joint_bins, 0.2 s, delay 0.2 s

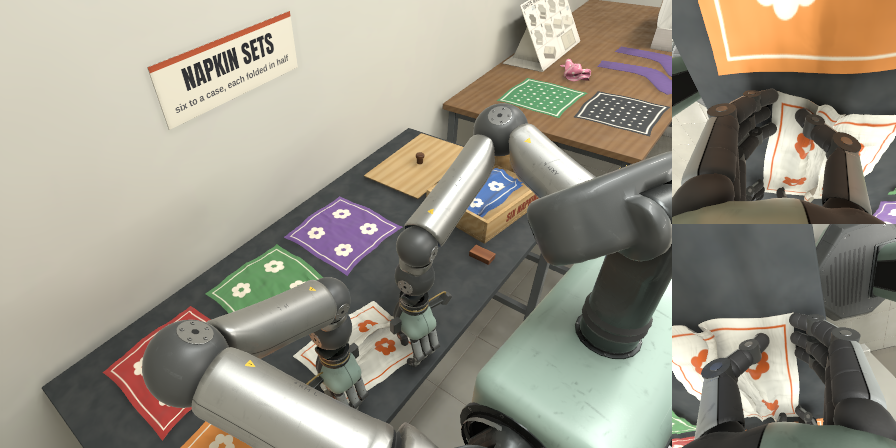R joints 108 21 -118 124 -63 2 19, 395 -81 18, 0 0 -100, -98 18 0, 24, tips 0 -27 145, 23 15 146, 0 15 146, -23 20 147. L joints 110 26 -122 120 -61 4 -3, 426 114 18, 0 0 -100, 100 -7 0, 29, tips 0 23 146, 23 -15 146, 0 -24 147, -23 -15 146. Torso joints 652. Base. Camera -4 435 934, 59 -49 -64, -69 -72 -9

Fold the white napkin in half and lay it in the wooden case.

128 128 128 128 128 128 128 40 128 126 128 128 125 128 128 126 128 128 126 128 128 128 128 128 128 128 128 25 128 127 128 128 130 128 128 130 128 128 131 128 128 128 128 128
